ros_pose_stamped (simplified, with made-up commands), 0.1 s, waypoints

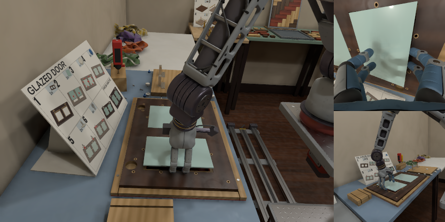R 738 105 871, 1 -31 -95, 0 95 -31, 78, tips 19 -43 147, 18 51 145, -18 52 145, -18 -42 147. Base. Camera 800 653 1356, -3 -85 -53, -100 0 5
pose: {position: {x: 0.7380, y: 0.1046, z: 0.8709}, orientation: {x: -0.003, y: 0.988, z: -0.155, w: 0.003}}
gripper: {position: 0.0782}
thumb: {thumb_x: 0.0185, thumb_y: -0.0429, thumb_z: 0.1467}
index: {index_x: 0.0184, index_y: 0.0513, index_z: 0.1451}
middle: {middle_x: -0.0184, middle_y: 0.0517, middle_z: 0.1451}
ring: {ring_x: -0.0184, ring_y: -0.0421, ring_z: 0.1467}
base: {forward: 0.0000, left: 0.0000, turn_left: 0.000}

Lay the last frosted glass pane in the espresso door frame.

pose: {position: {x: 0.7374, y: 0.1091, z: 0.8709}, orientation: {x: -0.003, y: 0.988, z: -0.154, w: 0.003}}
gripper: {position: 0.0770}
thumb: {thumb_x: 0.0185, thumb_y: -0.0432, thumb_z: 0.1467}
index: {index_x: 0.0184, index_y: 0.0491, index_z: 0.1461}
middle: {middle_x: -0.0184, middle_y: 0.0490, middle_z: 0.1462}
ring: {ring_x: -0.0184, ring_y: -0.0427, ring_z: 0.1467}
